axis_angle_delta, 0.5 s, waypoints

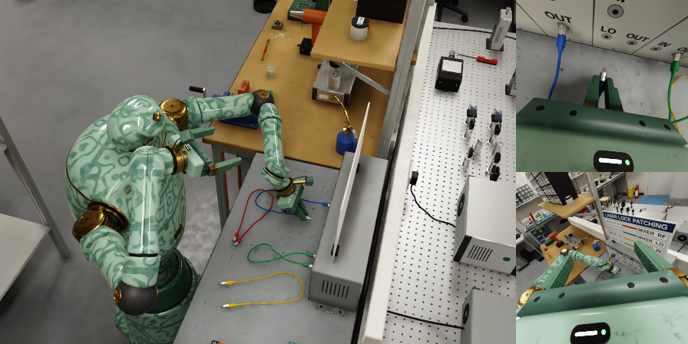R 367 -46 566, 54 79 -29, 81 -58 -8, 110. L 538 181 68, 50 -2 -87, -1 -100 2, 12. Base. Camera 752 -866 1475, -22 63 -75, 95 32 -1

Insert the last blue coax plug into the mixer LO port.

right position: 0.0 0.0 0.0
left position: 1.8 0.6 -0.2; rotation: -0.07 -0.02 1.00 1.9; gripper: 0.0
base: 0.0 0.0 0.0
